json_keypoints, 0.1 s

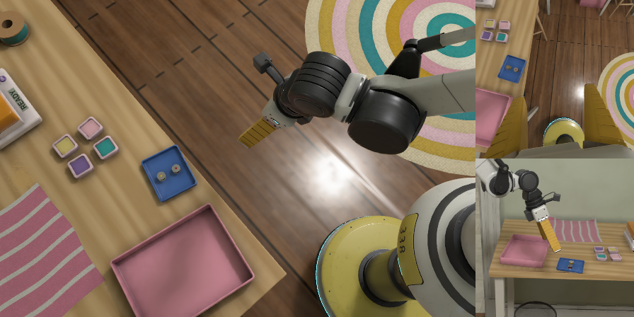R 486 -228 214, 27 -27 -92, -49 -87 11, 111. Camera 504 152 964, 3 -35 -94, -100 -8 0
{"arm": {"points": [453.3, -195.3, 325.1, 518.2, -170.8, 207.3, 454.3, -284.2, 221.4]}}

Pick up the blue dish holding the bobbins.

{"arm": {"points": [489.6, -163.7, 296.6, 564.6, -148.7, 183.2, 490.1, -255.7, 195.5]}}
